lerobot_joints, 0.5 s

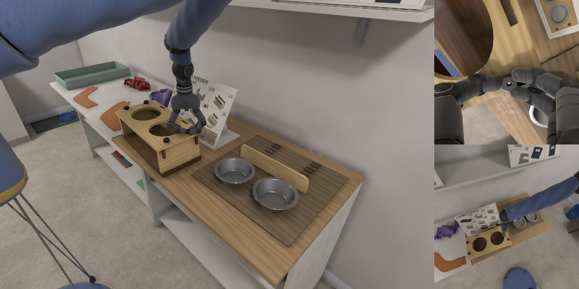R joints 112 32 -131 112 -56 6 -150, 704 -191 155, 0 0 -100, 71 -70 0, 12, tips 0 -18 158, 15 17 159, -15 17 159. Torso joints 783. Base. Camera 55 -794 685, 68 48 -56, 58 -82 0
{"j1.pos": 111.6, "j2.pos": 32.3, "j3.pos": -131.4, "j4.pos": 112.1, "j5.pos": -56.5, "j6.pos": 6.0, "j7.pos": -150.5, "grip.pos": 8, "thumb_x.pos": 0.0, "thumb_y.pos": -17.5, "thumb_z.pos": 157.5, "index_x.pos": 15.2, "index_y.pos": 16.7, "index_z.pos": 159.3, "middle_x.pos": -15.2, "middle_y.pos": 16.6, "middle_z.pos": 159.4, "t1.pos": 783.2, "forward.pos": 0.0, "left.pos": 0.0, "turn_left.pos": 0.0}

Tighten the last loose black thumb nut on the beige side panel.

{"j1.pos": 106.4, "j2.pos": 35.3, "j3.pos": -123.2, "j4.pos": 111.3, "j5.pos": -63.4, "j6.pos": 3.5, "j7.pos": -96.1, "grip.pos": 0, "thumb_x.pos": 0.0, "thumb_y.pos": -4.7, "thumb_z.pos": 149.8, "index_x.pos": 15.2, "index_y.pos": 4.2, "index_z.pos": 153.4, "middle_x.pos": -15.2, "middle_y.pos": 5.0, "middle_z.pos": 154.3, "t1.pos": 784.0, "forward.pos": 0.0, "left.pos": 0.0, "turn_left.pos": 0.0}
